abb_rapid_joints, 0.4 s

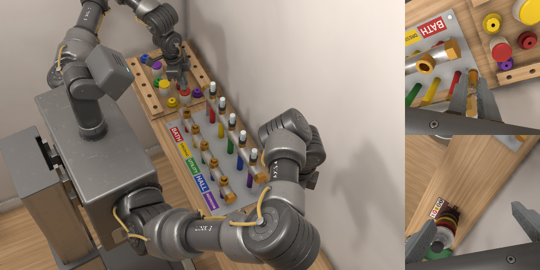R joints 154 43 -131 122 -75 41 -153, 405 -335 387, 0 0 -100, 76 65 0, 110. L joints 109 54 -113 131 -67 -4 125, 442 301 161, 17 -14 -98, 64 77 1, 14. Torso joints 736. Base. Camera -54 -722 1422, 28 51 -81, 87 -50 -1
T_ROB_R: MoveAbsJ [154.5,42.5,-130.8,121.7,-75.2,41.4,-152.6], vmax, fine, tool0;
T_ROB_R: g_MoveTo 110.0;
T_ROB_L: MoveAbsJ [108.8,54.2,-112.7,130.6,-67.3,-3.9,124.7], vmax, fine, tool0;
T_ROB_L: g_MoveTo 13.8;
Set_torso [736.1];
Set_base [0.0,0.0,0.0];

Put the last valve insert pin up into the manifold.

T_ROB_R: MoveAbsJ [154.5,42.4,-130.6,121.7,-75.1,41.5,-152.4], vmax, fine, tool0;
T_ROB_L: MoveAbsJ [107.4,43.2,-109.6,138.8,-67.1,-6.0,137.9], vmax, fine, tool0;
T_ROB_L: g_MoveTo 6.8;
